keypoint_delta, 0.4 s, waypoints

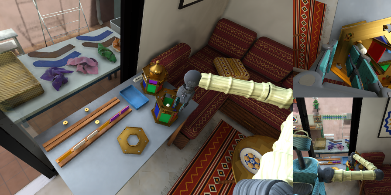R 306 760 580, 0 100 -1, -73 1 68, 32. Base. Camera 948, 10 77 63, 99 -13 0

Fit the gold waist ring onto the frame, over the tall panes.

R500509499494500507505499496 B500500500
